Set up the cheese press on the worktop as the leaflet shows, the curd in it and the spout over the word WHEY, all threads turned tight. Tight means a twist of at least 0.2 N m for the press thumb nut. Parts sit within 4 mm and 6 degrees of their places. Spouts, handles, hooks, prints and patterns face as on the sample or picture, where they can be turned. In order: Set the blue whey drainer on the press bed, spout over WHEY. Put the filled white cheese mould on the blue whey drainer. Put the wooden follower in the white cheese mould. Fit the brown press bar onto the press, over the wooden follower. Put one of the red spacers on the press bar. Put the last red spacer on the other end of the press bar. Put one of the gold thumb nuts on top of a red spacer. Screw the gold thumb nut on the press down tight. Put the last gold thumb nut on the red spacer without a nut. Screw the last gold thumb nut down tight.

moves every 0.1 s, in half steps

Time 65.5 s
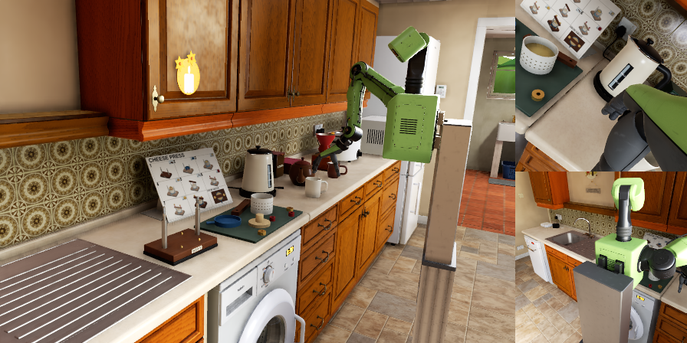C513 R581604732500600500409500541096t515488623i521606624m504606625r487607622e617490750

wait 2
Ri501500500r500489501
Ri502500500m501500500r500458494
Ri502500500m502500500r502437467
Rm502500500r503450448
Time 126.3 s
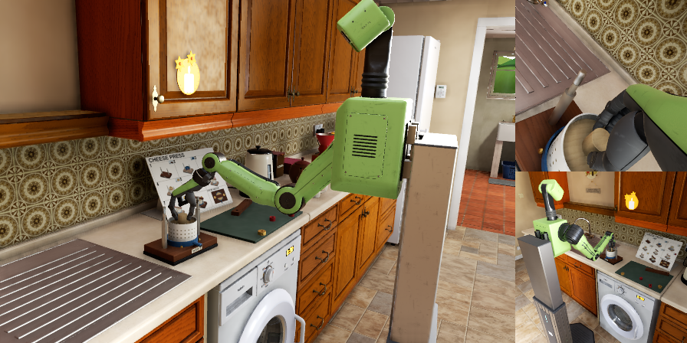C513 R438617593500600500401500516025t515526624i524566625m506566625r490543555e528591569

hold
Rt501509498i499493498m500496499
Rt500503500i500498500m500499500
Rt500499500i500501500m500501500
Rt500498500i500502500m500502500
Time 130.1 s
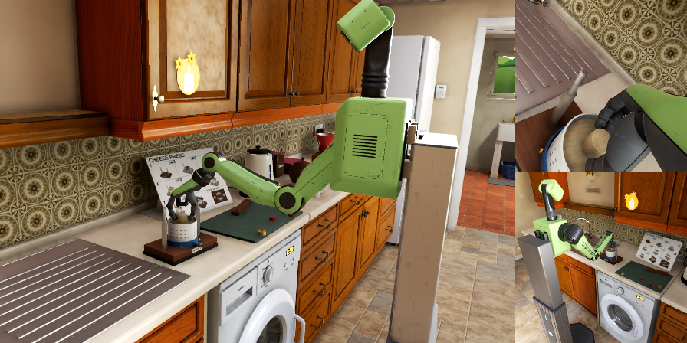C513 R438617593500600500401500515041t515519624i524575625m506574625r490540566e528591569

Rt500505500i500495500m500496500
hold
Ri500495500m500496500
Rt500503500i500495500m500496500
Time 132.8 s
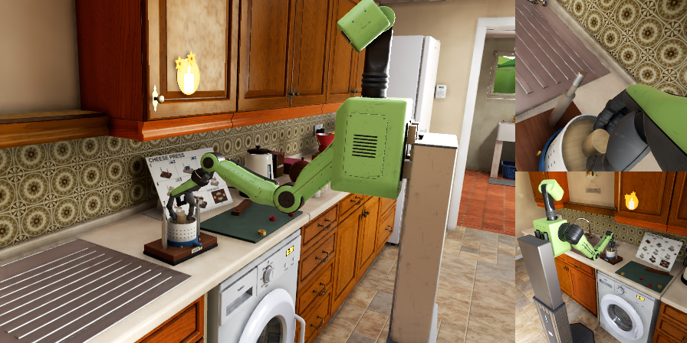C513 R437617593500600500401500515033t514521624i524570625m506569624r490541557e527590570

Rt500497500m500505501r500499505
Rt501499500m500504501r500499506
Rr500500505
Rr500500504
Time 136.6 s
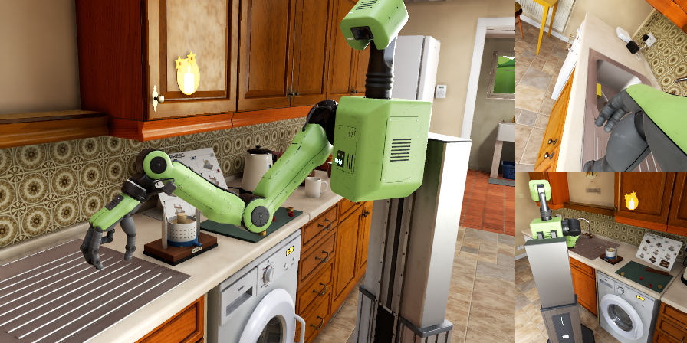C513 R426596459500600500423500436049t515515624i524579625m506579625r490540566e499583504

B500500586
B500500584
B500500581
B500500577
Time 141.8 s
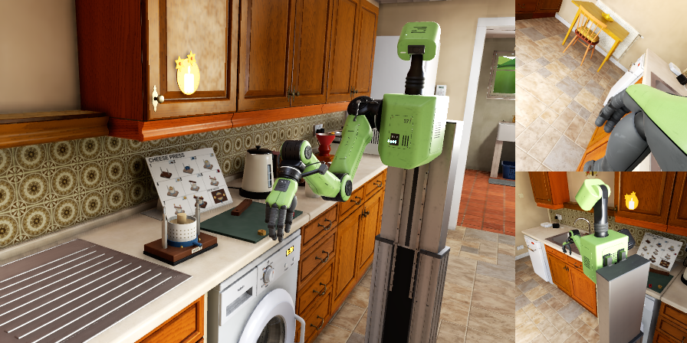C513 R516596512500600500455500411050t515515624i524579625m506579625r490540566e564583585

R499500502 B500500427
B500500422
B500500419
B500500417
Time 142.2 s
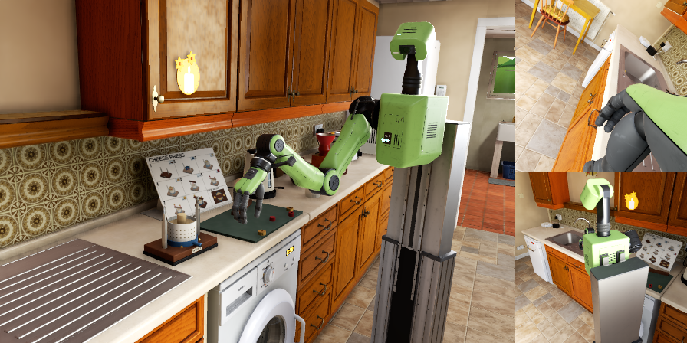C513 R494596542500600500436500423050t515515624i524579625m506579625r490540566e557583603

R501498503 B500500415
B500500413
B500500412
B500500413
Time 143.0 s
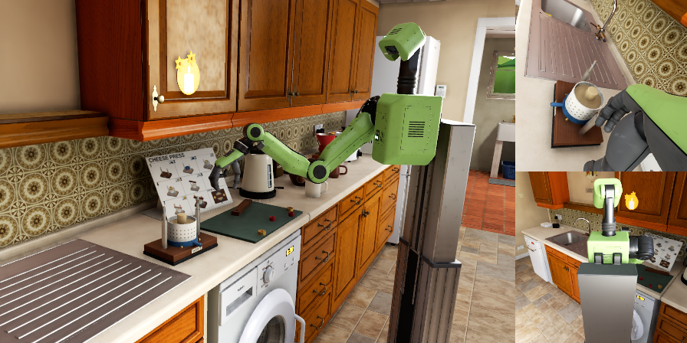C513 R473596622500600500407500463050t515515624i524579625m506579625r490540566e556583645

B500500426
B500500430
R501500498 B500500435
B500500440
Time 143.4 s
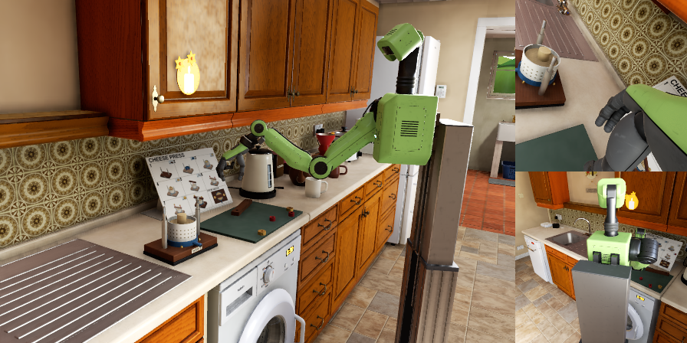C513 R476596657500600500401500483050t515515624i524579625m506579625r490540566e562583661

B500500446
B500500453
B500500460
R499500497 B500500467
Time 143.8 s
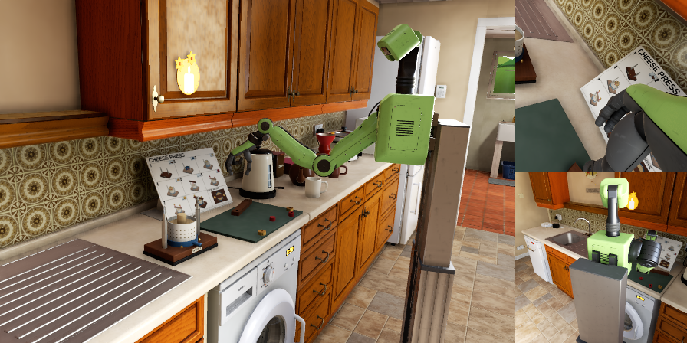C513 R482596680500600500400500498050t515515624i524579625m506579625r490540566e568583672

B500500474
B500500482
B500500489
R499500497
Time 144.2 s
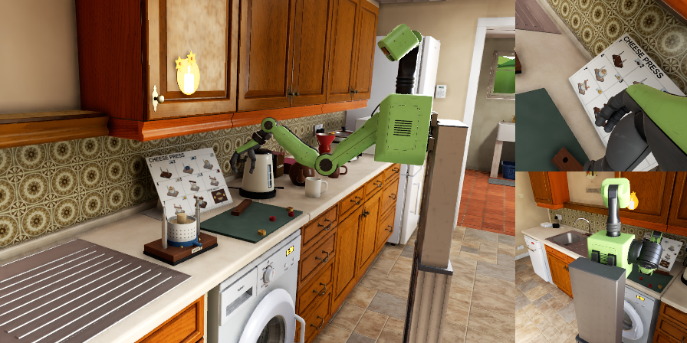C513 R485596689500600500400500503050t515515624i524579625m506579625r490540566e571583676

hold
R498500499500500500500
hold
hold
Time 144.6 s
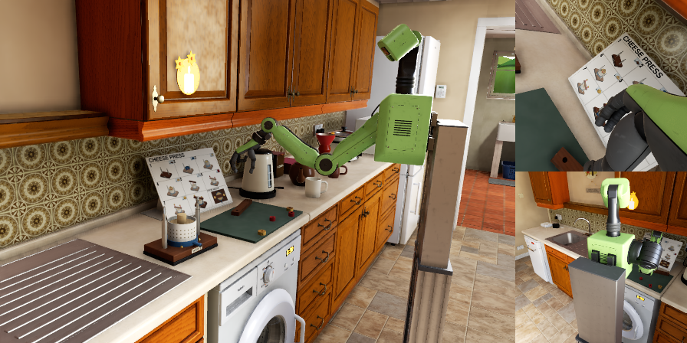C513 R485596689500600500400500504050t515515624i524579625m506579625r490540566e571583676

hold
R500522513500504500500
R497548525500508500500
R498572535501512498500
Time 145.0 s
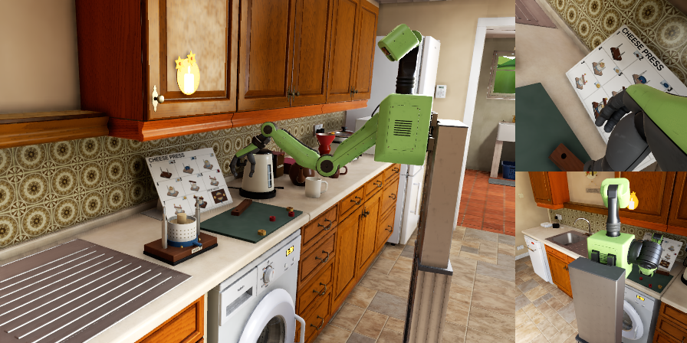C513 R485602692500600500400500507050t515515624i524579625m506579625r490540566e573585677

R497580544500514500500
R496586545500516500500
R498586546500514500500
R498586546500514500500
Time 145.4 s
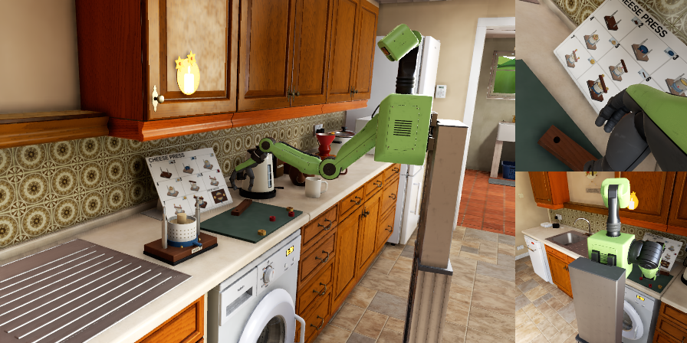C513 R485620701501600500402501518050t515515624i524579625m506579625r490540566e577588681

R499580544499514502500
R501566537501512503500
R502552529501508503500
R501528515500504500500
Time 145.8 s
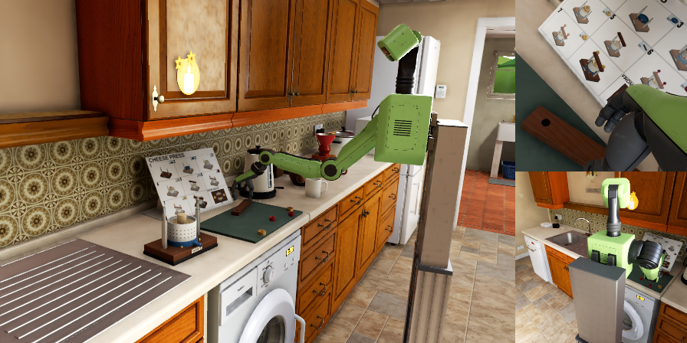C513 R485633708500600500403500525050t515515624i524579625m506579625r490540566e579590685

R500510504500502500500
R499498502
hold
hold
hold
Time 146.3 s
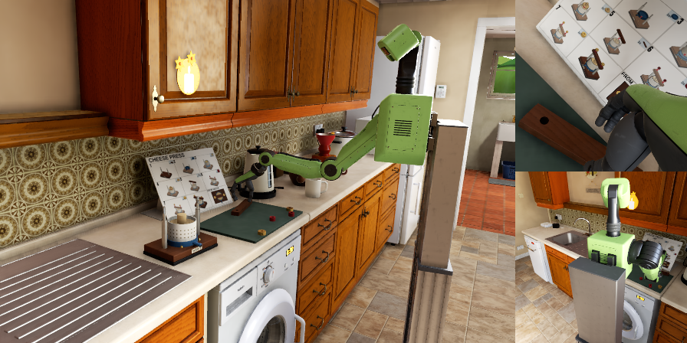C513 R485634709500600500403500526050t515515624i524579625m506579625r490540566e579590686

R500498500
R500498500
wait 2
R500516500
R500534500
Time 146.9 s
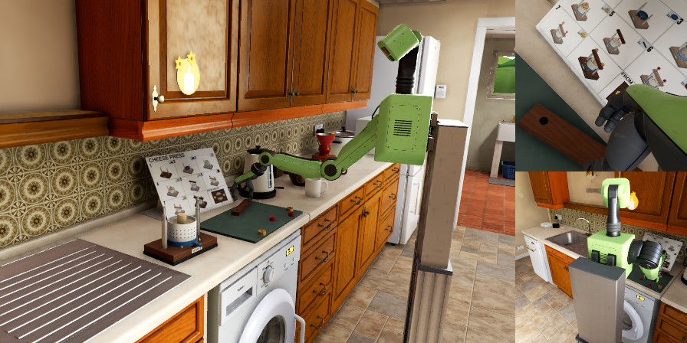C513 R484634709500600500403500526050t515515624i524579625m506579625r490540566e579590686

R500538500
R500530500
R500522500
R500518500
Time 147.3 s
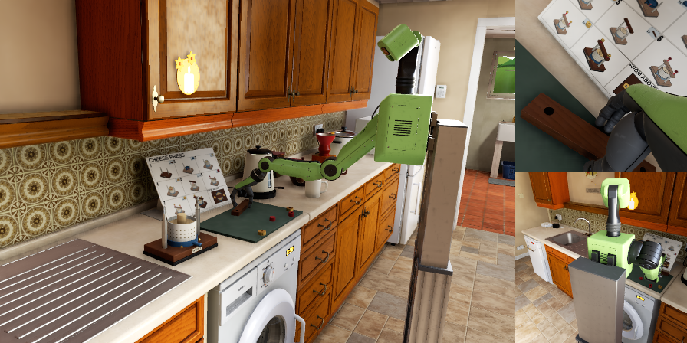C513 R484641709500600500403500526050t515515624i524579625m506579625r490540566e579590686

hold
R500502500
Rt500506500i500496500m500496500
Ri500495500m500495500
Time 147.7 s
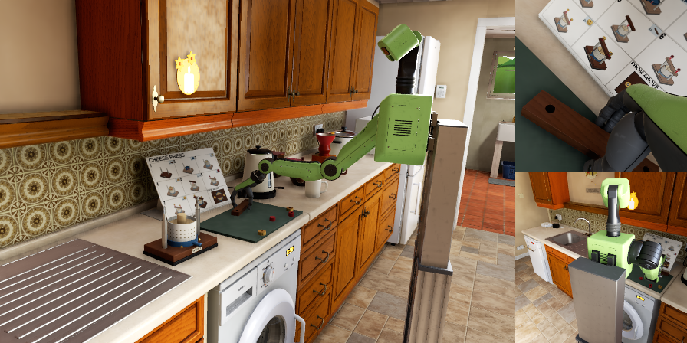C513 R484642709500600500403500526045t515517624i524577625m506577625r490540566e579589686

Rt500506500i500495500m500495500
Rt500505500i500495500m500495500
R500502500t500504500i500495500m500495500
Rt500504500i500495500m500495500
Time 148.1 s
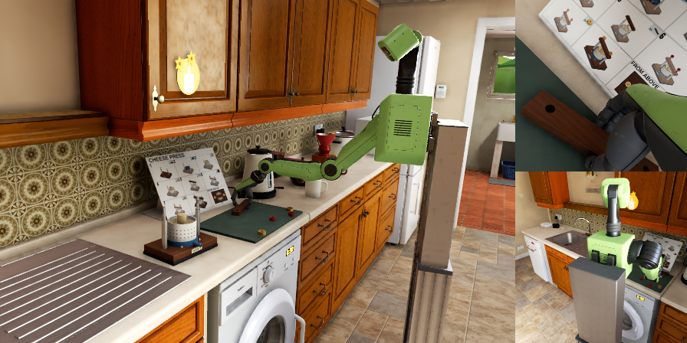C513 R485642709500600500403500526035t515521625i524571625m506571625r490540566e579589686

Rt500505500i500495500m500495500
Rt500501500i500495500m501500500
Rt500507499i499498500m500498499
Rt501518495i499493498m500493497r500501498
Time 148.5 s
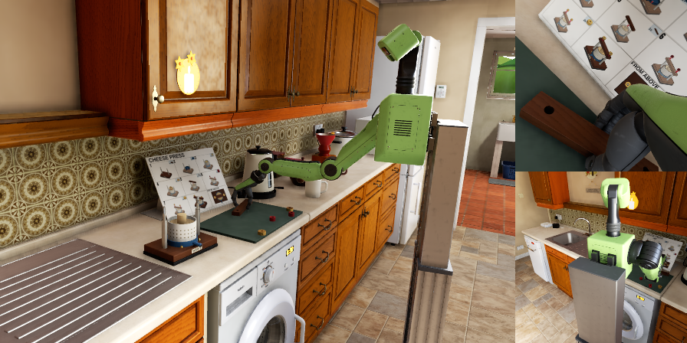C513 R485642709500600500403500526033t515521625i524569626m507569625r490540566e579589686

Rt503529491i498489496m499487495r500500497
Rt503529491i498487496m499487495r500500497
Rt503528491i498485496m499485495r500500497
Rr500500497
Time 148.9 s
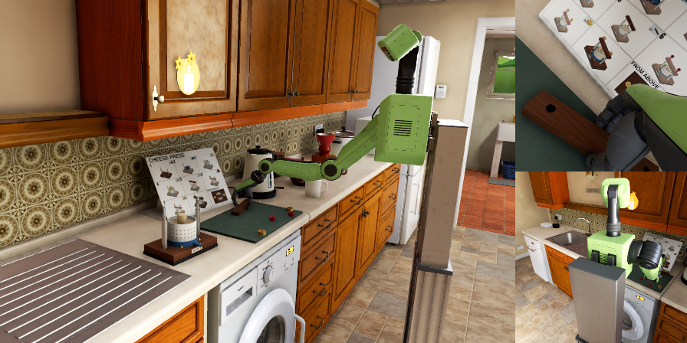C513 R485642708500600500403500526030t515524624i523569625m506569625r490540562e579590686

Rr500500497
Rr500500497
hold
R500500500r500501498
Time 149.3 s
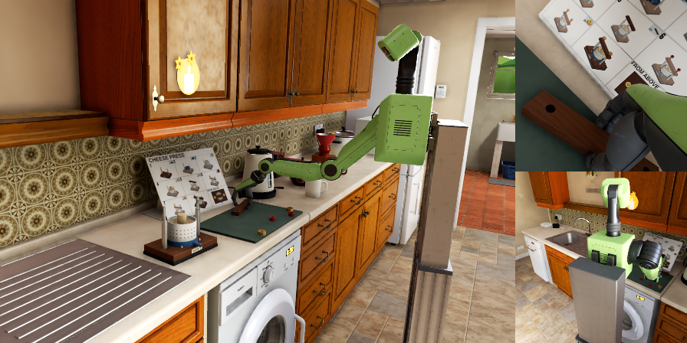C513 R485642709500600500403500526030t515524624i523568625m506568625r490540558e579590686

R500486500
R500468500
R497440501r500501499
R498416499
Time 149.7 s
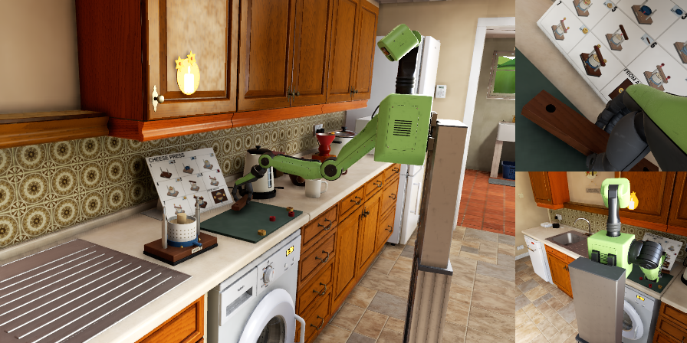C513 R484634709500600500403500526030t515524624i523568625m506568625r490542557e579590686

R498398499
R498392499r500501499
R498388499
R500390500
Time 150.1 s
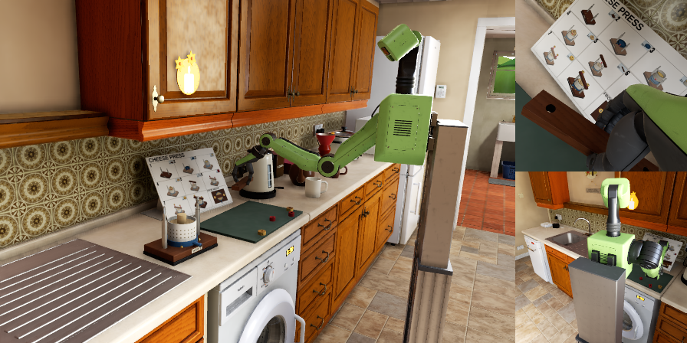C513 R484611709499600500403499526030t515524624i523568625m506568625r490543556e576586686

R503408499
R503428499
R500458500
hold
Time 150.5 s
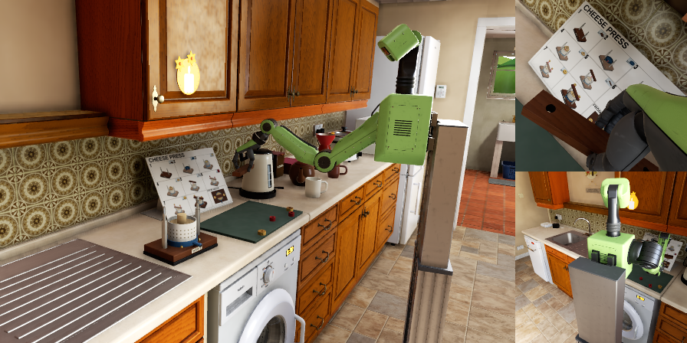C513 R485598709500600500403500526030t515524624i523568625m506568625r490543556e572582687

R500500500
hold
hold
B500500503
B500500510
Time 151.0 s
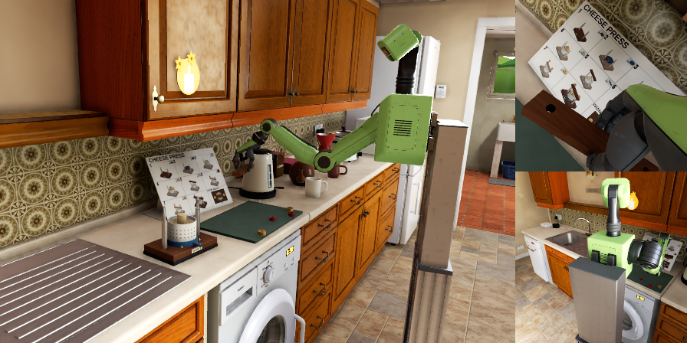C513 R485599708500600500403500526030t515524624i523568625m506568625r490543556e572582687

B500500518
B500500526
R497500497 B500500533
B500500540
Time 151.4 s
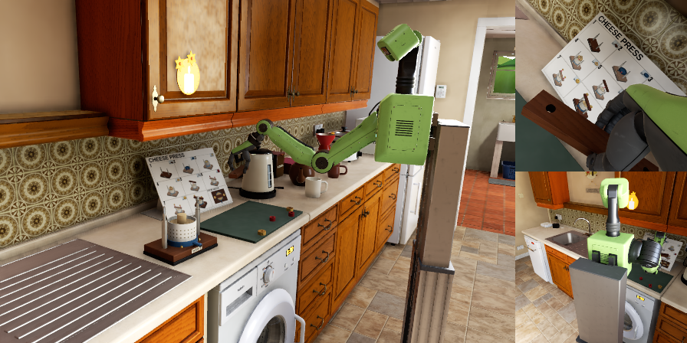C513 R479599698500600500402500519030t515524624i523568625m506568625r490543556e568582683

R499498497 B500500546
B500500552
R501498498500498500500 B500500558
B500500563
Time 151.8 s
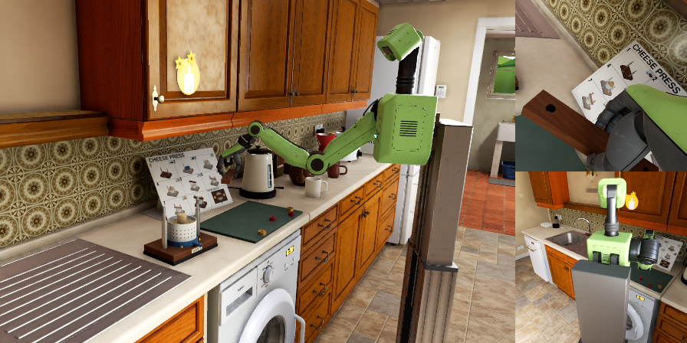C513 R470599673500600500400500504030t515524624i523568625m506568625r490543556e560582671

B500500568
R501500498500500500500 B500500573
R501500498 B500500577
B500500580
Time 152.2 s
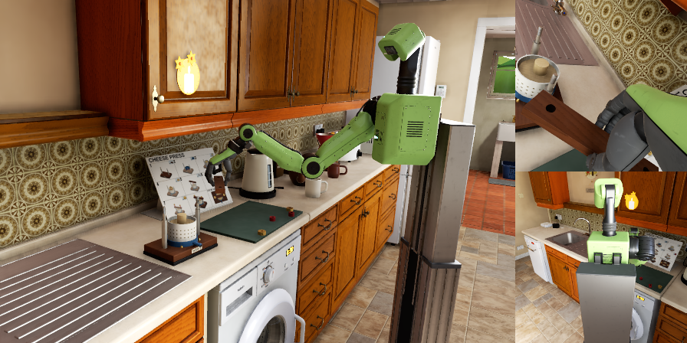C513 R464599636500600500402500482030t515524624i523568625m506568625r490543556e552582653

B500500583
B500500585
B500500587
B500500587
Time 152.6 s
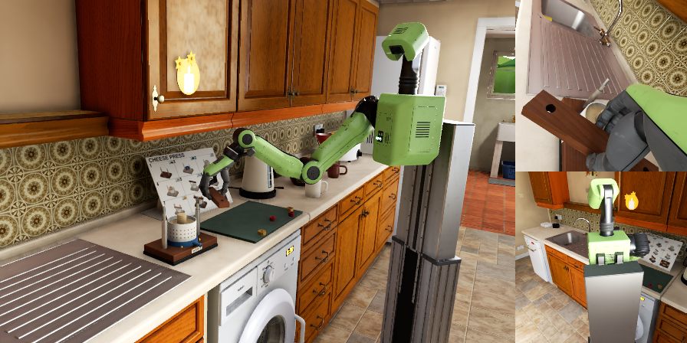C513 R466599593500600500409500459030t515524624i523568625m506568625r490543556e548582631

B500500587
B500500587
Rt502528491i499486496 B500500586
B500500584
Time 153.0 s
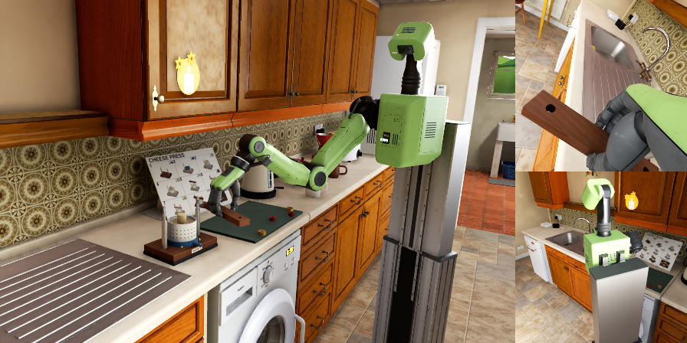C513 R480599550500600500422500437030t515524624i523568625m506568625r490543556e549582608

B500500581
B500500579
B500500575
B500500571
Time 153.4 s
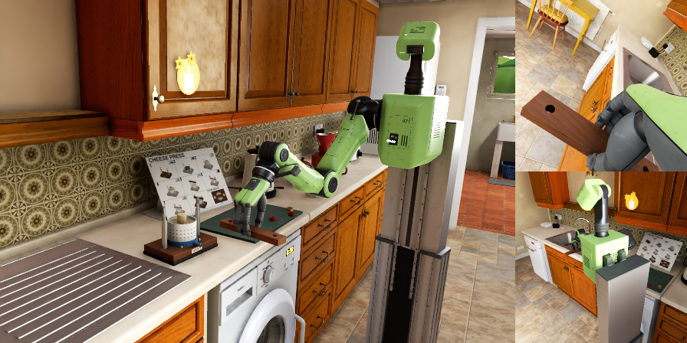C513 R498599519500600500437500423030t515524624i524568625m506568625r490543556e555582588

B500500566
B500500561
B500500555
B500500548
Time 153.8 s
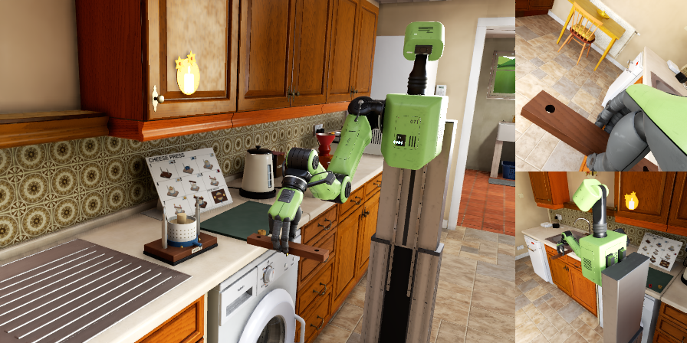C513 R523599492500600500454500411030t515524624i524568625m506568625r490543556e563582573

B500500542
R499500502 B500500536
B500500529
B500500521
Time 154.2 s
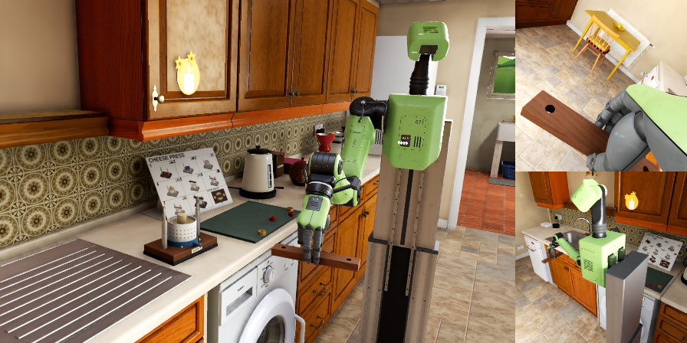C513 R538599480500600500464500407030t515524624i524568625m506568625r490543556e569582565

R499498502 B500500513
B500500506
B503500502
B510500500
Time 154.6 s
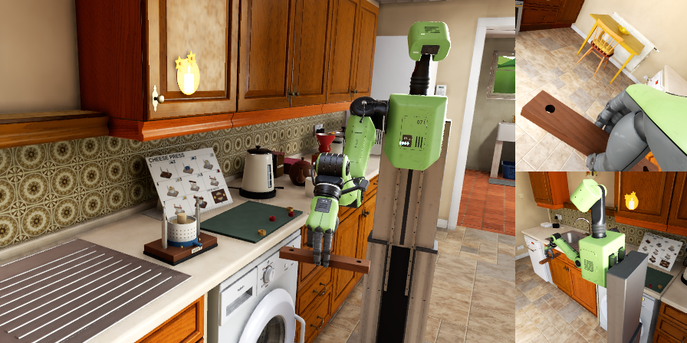C513 R542599478500600500466500406030t515524624i524568625m506568625r490543556e571582563

B519500500
B529500499
B537500500
B544500500
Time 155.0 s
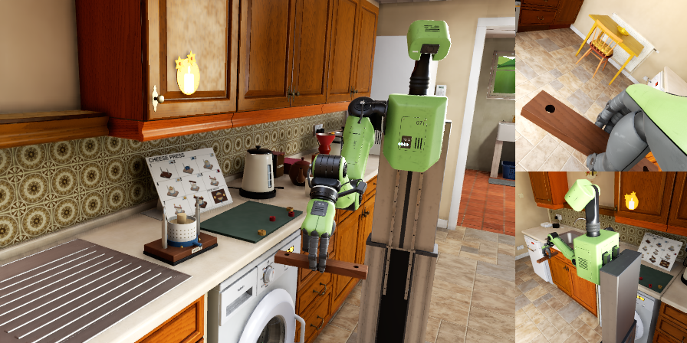C513 R538598468500600500466500406030t515524624i524568625m506568625r490543556e567582553

B551500500
B557500500
B562500500
B567500500
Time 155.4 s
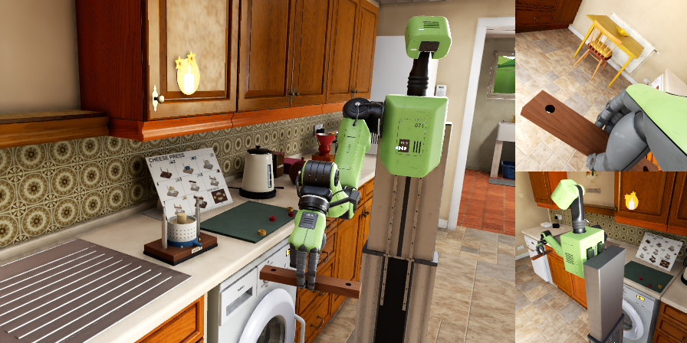C513 R529598447500600500466500406030t515524624i524568625m506568625r490543556e558582531

B570500500
B572500500
R498500499 B572500500
B573500500
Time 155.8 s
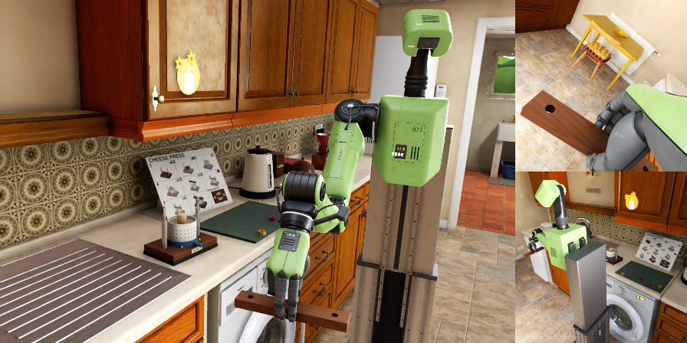C513 R517599418500600500466500406030t515524624i524568625m506568625r490543556e546582504

B572500500
B569500500
B565500500
R501498503 B561500500
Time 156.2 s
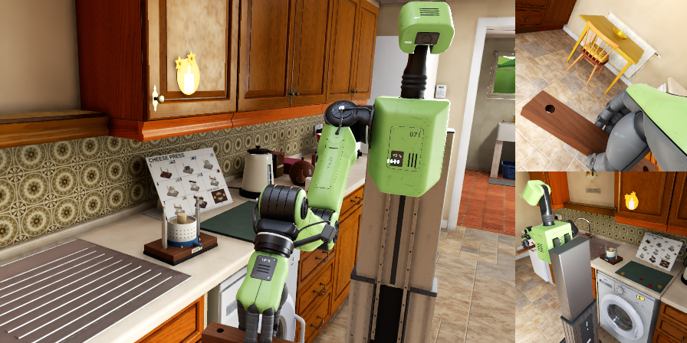C513 R507599394500600500466500406030t515524624i524568625m506568625r490543556e535582477

B556500500
B549500500
B542500500
B534500500
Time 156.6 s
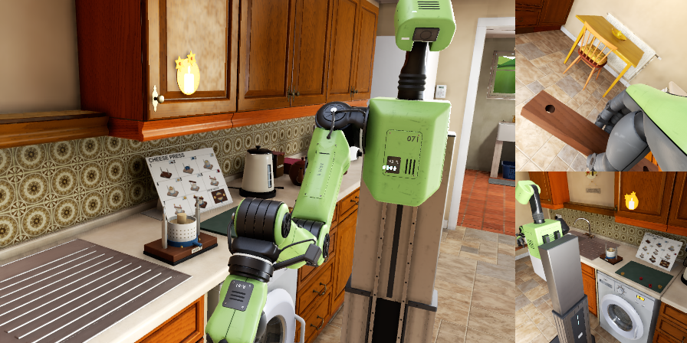C513 R498599371500600500466500406030t515524624i524568625m506568625r490543556e527582457

B526500500
B518500500
B509500500
B502500497
